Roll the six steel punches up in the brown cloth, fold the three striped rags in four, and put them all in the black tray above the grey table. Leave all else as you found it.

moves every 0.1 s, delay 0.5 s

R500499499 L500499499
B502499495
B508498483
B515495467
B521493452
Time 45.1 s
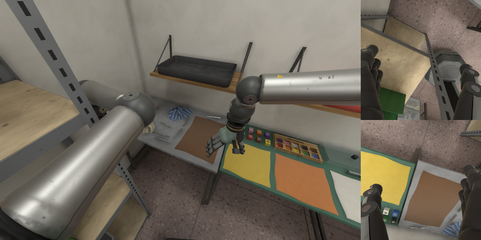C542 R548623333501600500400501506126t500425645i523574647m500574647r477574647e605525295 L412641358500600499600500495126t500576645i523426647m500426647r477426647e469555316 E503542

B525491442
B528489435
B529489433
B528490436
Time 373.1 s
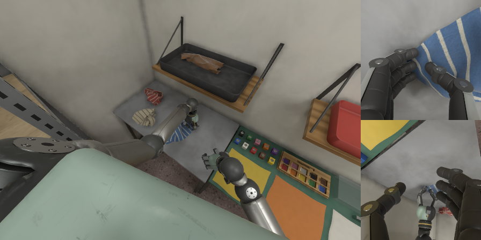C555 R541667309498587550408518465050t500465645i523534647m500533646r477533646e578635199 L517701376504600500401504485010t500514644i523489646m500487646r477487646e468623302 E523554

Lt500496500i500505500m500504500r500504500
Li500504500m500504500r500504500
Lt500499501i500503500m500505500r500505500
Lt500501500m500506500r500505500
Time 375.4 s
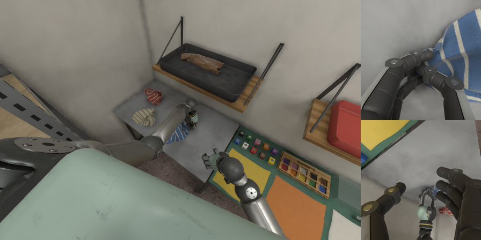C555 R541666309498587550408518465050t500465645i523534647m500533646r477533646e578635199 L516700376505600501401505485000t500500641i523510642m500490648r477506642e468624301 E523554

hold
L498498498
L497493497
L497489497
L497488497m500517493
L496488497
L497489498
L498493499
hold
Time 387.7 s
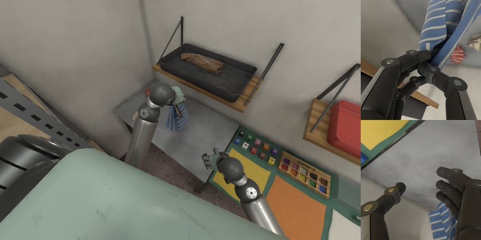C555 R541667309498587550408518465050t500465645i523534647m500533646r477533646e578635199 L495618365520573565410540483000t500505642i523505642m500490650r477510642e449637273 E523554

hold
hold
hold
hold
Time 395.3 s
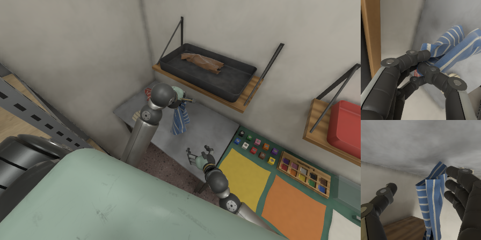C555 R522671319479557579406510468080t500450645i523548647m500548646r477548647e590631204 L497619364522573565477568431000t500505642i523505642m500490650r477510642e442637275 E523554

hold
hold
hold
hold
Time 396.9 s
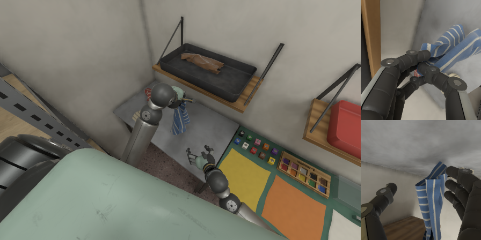C555 R522671319479557579406510468080t500450645i523548647m500548646r477548647e590631204 L497619364522573565477568431000t500505642i523505642m500490650r477510642e442637275 E523554

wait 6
L500499499499496496500
L499499499498492492500
L499499499497490491500
L499499499496490491500
L499499499496490491500
L499499499497490491500
L498499499497490491500
L498499499497490491500
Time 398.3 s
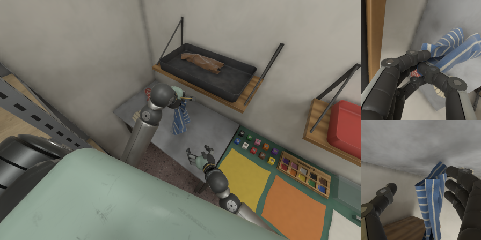C555 R522671319479557579406510468080t500450645i523548647m500548646r477548647e590631204 L497618364523573565490568427000t500504642i523505642m500490650r477510642e442637275 E523554

L499499499497490491500
L499499499497490491500
L499500499497490491500
L499500499497491491500
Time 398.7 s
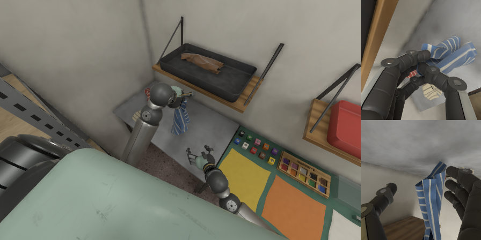C555 R522671319479557579406510468080t500450645i523548647m500548646r477548647e590631204 L496618364523573564511563423000t500504642i523505642m500490650r477510642e442637275 E523554

L498499499497491491500
L498499499497490491500
L499499499497490491500
L499499499497490491500
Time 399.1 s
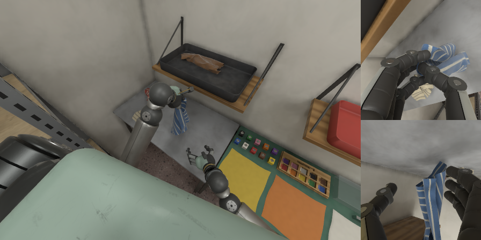C555 R522671319479557579406510468080t500450645i523548647m500548646r477548647e590631204 L496619364524573564531557424000t500504642i523505642m500490650r477510642e441637275 E523554

L499499499497490491500
L498499499496490492500
L499499499496490492500
L499499499497490491500
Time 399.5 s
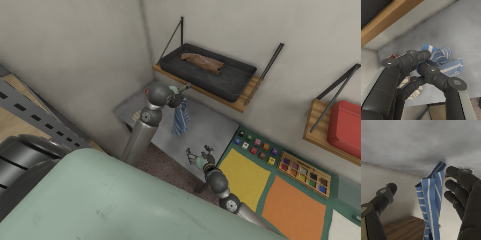C555 R522671319479557579406510468080t500450645i523548647m500548646r477548647e590631204 L495619364525573564549547427000t500504642i523505642m500490650r477510642e440637274 E523554

L499499499497490491500
L499499499497490491500
L499499499497490491500
L498499499496490491500
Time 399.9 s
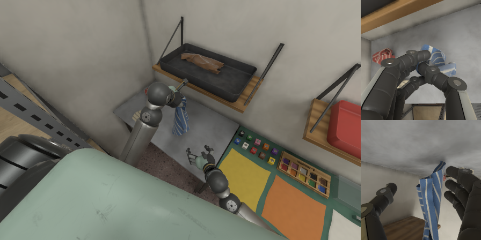C555 R522671319479557579406510468080t500450645i523548647m500548646r477548647e590631204 L495619364524573563566536434000t500504642i523505642m500490650r477510642e440637275 E523554

L498499499496490491500
L499499499497491492500
L499499499497491492500
L499499499497491492500
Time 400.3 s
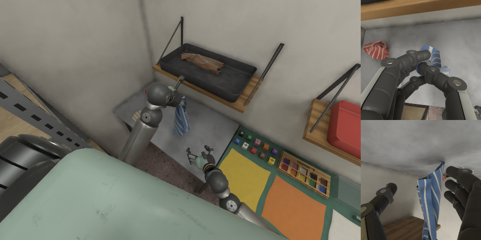C555 R522671319479557579406510468080t500450645i523548647m500548646r477548647e590631204 L495618364525573564579522443000t500504642i523505642m500490650r477510642e438637275 E523554

L499499499498494495500
hold
hold
hold
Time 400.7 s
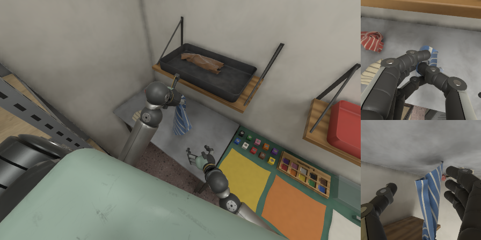C555 R522671319479557579406510468080t500450645i523548647m500548646r477548647e590631204 L494618364525573563589508455000t500504642i523505642m500490650r477510642e438637275 E523554

hold
hold
hold
hold
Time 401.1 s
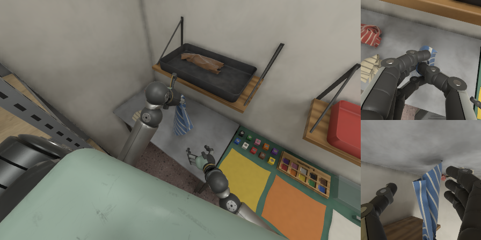C555 R522671319479557579406510468080t500450645i523548647m500548646r477548647e591631204 L494618364525573563591503459000t500504642i523505642m500490650r477510642e438637276 E523554

hold
hold
hold
hold
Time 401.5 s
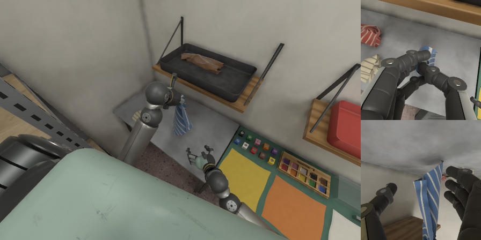C555 R522671319479557579406510468080t500450645i523548647m500548646r477548647e590631204 L494618364525573563591504459000t500504642i523505642m500490650r477510642e438637276 E523554

hold
hold
hold
hold
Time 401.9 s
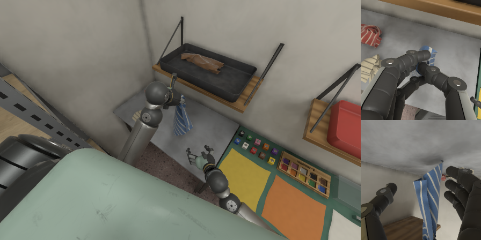C555 R522671319479557579406510468080t500450645i523548647m500548646r477548647e590631204 L494618364525573563591504459000t500504642i523505642m500490650r477510642e438637276 E523554

hold
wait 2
R492487507503503502500t500502500i500499500m500499500r500499500
R485475514506506505500t500505500i500496500m500495500r500496500
R481470517507507506500t500509500i500493500m500492500r500492500
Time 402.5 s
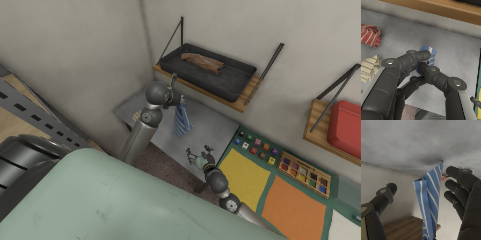C555 R522671319479557579406510468080t500450645i523548647m500548646r477548647e590631204 L494618364525573563591504459000t500504642i523505642m500490650r477510642e438637276 E523554

R482470517507507505500t500511500i500490500m500489500r500489500
R483471518507506505500t500509500i500489500m500489500r500489500
R484474520507506505500t500504500i500495500m500495500r500495500
R486478521506507503500t500504500i500495500m500495500r500495500
R489483521506507502500t500502500i500499500m500499500r500499500
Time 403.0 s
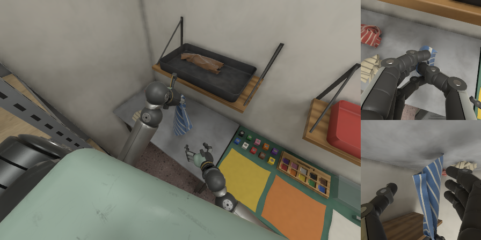C555 R518664323481552583404507474075t500453645i523546647m500546646r477546646e583634206 L494618364525573563591504459000t500504642i523505642m500490650r477510642e438637276 E523554

R490485523506507501500t500509499i500495500m500496500r500495500
R491487521505507501500t500502500i500498500m500499500r500499500
R495492512t500505499i500497500m500497500r500497500
R499497503t500499500i500499500m500500501r500501500
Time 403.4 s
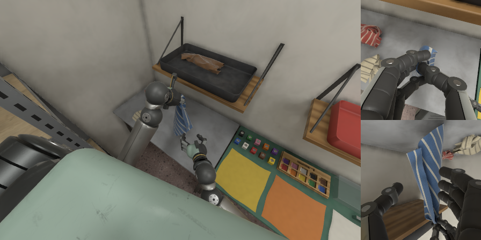C555 R511652332486542590401501484057t500461645i523536647m500536646r477536647e571638213 L494618364525573563591504459000t500504642i523505642m500490650r477510642e438637276 E523554

Ri500500499m500500501 L501499498
Ri500501500m500501500r500501500
Ri500501500
hold
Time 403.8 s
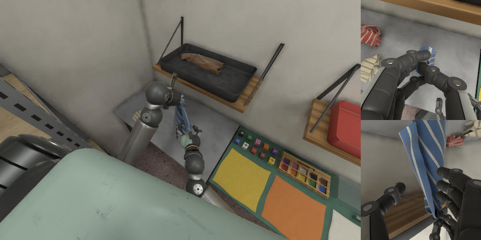C555 R506646341494535594400500494049t500466645i523533647m500533646r477533647e561638219 L494618364525573563591504459000t500504642i523505642m500490650r477510642e438636276 E523554

hold
hold
hold
R501500499
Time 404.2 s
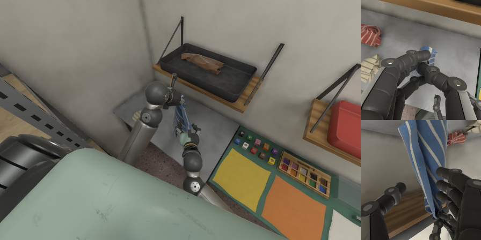C555 R506646342494535594400500494050t500466645i523533646m500533647r477533647e560638219 L494618364525573563591504459000t500504642i523505642m500490650r477510642e438637276 E523554

hold
hold
hold
hold
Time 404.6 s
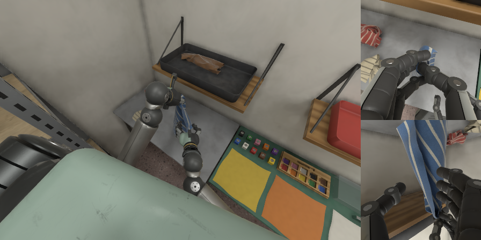C555 R507646342494535594400500494050t500466645i523533647m500533647r477533647e561638219 L494619364525573563591504459000t500504642i523505642m500490650r477510642e438637276 E523554

hold
R500496505
R499494511
R498493514
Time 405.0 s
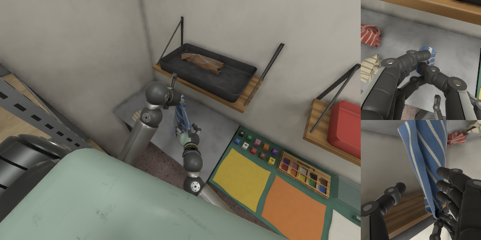C555 R507646342494535594400500494050t500466645i523533647m500533647r477533647e561638219 L494619364525573563591504459000t500504642i523505642m500490650r477510642e438637276 E523554

R498494513
R500496512
R503496511
R505498510
R506500510
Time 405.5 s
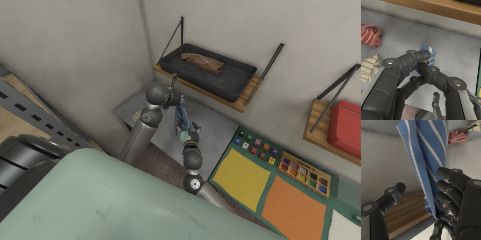C555 R506645345494535594400500494050t500466645i523533647m500533647r477533647e559638223 L494618364525573563591504459000t500504642i523505642m500490650r477510642e438637276 E523554

R507499510
R507499510
R507500509
R505500508
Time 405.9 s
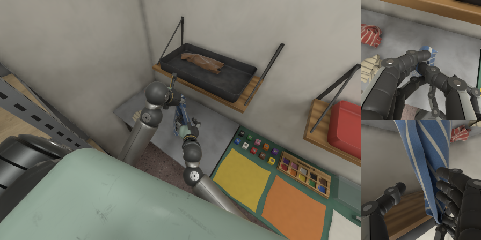C555 R507643351494535594400500494050t500466645i523533647m500533647r477533647e559638227 L494618364525573563591504459000t500504642i523505642m500490650r477510642e438637276 E523554

R504499505
hold
hold
hold
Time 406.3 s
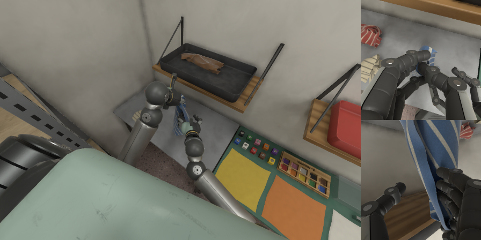C555 R509643356494535594400500494050t500466645i523533647m500533647r477533647e560637230 L494619364525573563591504459000t500504642i523505642m500490650r477510642e438637276 E523554

hold
hold
hold
hold
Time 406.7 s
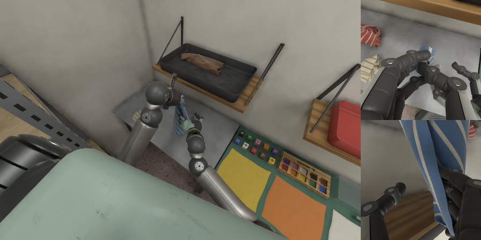C555 R511643358494535594400500494050t500466645i523533647m500533647r477533647e561637231 L494619364525573563591504459000t500504642i523505642m500490650r477510642e438637275 E523554

hold
hold
hold
hold
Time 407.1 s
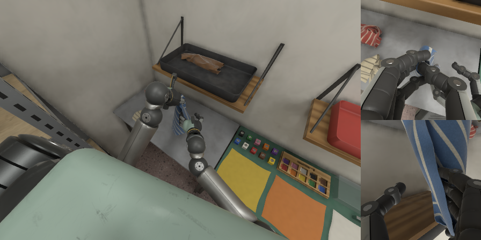C555 R511643358494535594400500494050t500466645i523533647m500533647r477533647e561637231 L494619364525573563591504459000t500504642i523505642m500490650r477510642e438637276 E523554

hold
hold
hold
hold
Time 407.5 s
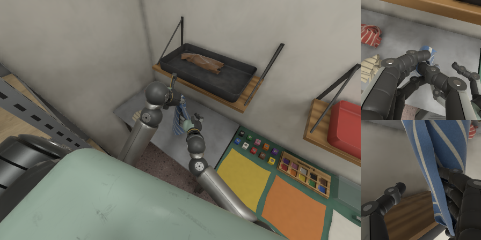C555 R511643358494535594400500494050t500466645i523533647m500533647r477533647e561637231 L494619364525573563591504459000t500504642i523505642m500490650r477510642e438637276 E523554

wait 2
R504506500
R507513500
R508516500501501500500
R507516500
R507517499501502500500
R506518497502503500500
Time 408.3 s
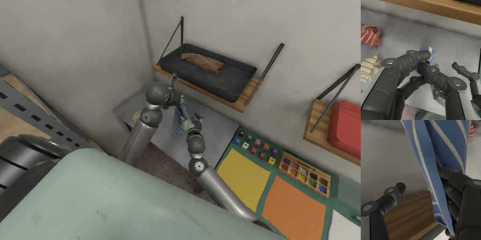C555 R511645359494535594400500494050t500466645i523533647m500533647r477533647e561637231 L494618364525573563591504459000t500504642i523505642m500490650r477510642e438637276 E523554

R505518496502503500500
R505519496501503500500
R504519496501503500500
R504518496501502500500
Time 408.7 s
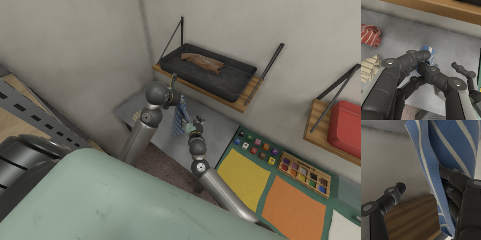C555 R514652359496534594400500496050t500466645i523533647m500533647r477533647e562637229 L494619364525573563591504459000t500504642i523505642m500490650r477510642e438637276 E523554

R504516497
R504516496
R504517496
R503516496
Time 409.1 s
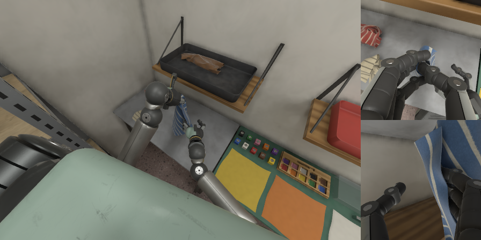C555 R517661358501531595400500500050t500466645i523533647m500533647r477533647e560637227 L494618364525573563591504459000t500504642i523505642m500490650r477510642e438637276 E523554

R502509497
hold
hold
hold
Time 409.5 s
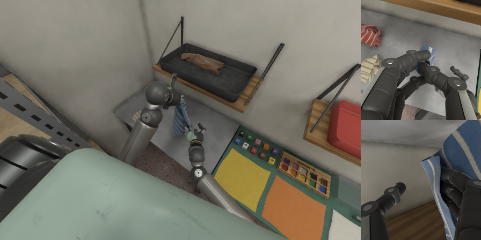C555 R518669357501531595400500501050t500466645i523533647m500533647r477533647e560638226 L494619364525573563591504459000t500504642i523505642m500490650r477510642e438637276 E523554

hold
R499499499t500503500i500497500m500497500r500497500
R498499499t500505500i500495500m500495500r500495500
R497499499i500495500m500495500
R497499499t500505500i500495500m500495500r500495500
R498499499t500505500i500495500m500495500r500495500
R498499499t500505500i500495500m500495500r500495500
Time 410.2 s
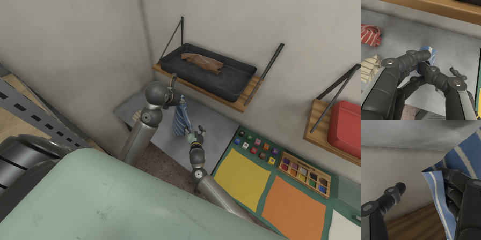C555 R518671357501531595400500501050t500466645i523533647m500533647r477533647e560638226 L494619364525573563591504459000t500504642i523505642m500490650r477510642e438637276 E523554

R497499499t500505500i500495500m500495500r500495500
R497499499t500505500i500495500m500495500r500495500
R498499499t500505500i500495500m500495500r500495500
R498499498t500505500i500495500m500495500r500495500
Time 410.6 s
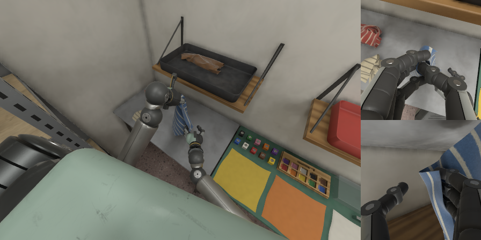C555 R517671357501531595400500501039t500471645i523527647m500527647r477527647e559638226 L494619364525573563591504459000t500504642i523505642m500490650r477510642e438637276 E523554

R498499498t500505500i500495500m500495500r500495500
R498499499t500505500i500495500m500495500r500495500
R498499499t500505500i500495500m500495500r500495500
R498499499t500505500i500495500m500495500r500495500
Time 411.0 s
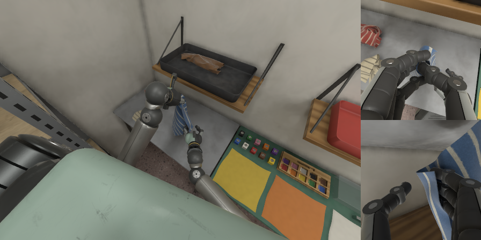C555 R516671357501531595400500501027t500476645i523521647m500521647r477521647e558638227 L494619364525573563591504459000t500504642i523505642m500490650r477510642e438637276 E523554

R497500499t500505500i500495500m500495500r500495500
R497499499t500505500i500495500m500495500r500495500
R498499499t500505500i500495500m500495500r500495500
R498499499t500505500i500495500m500495500r500495500
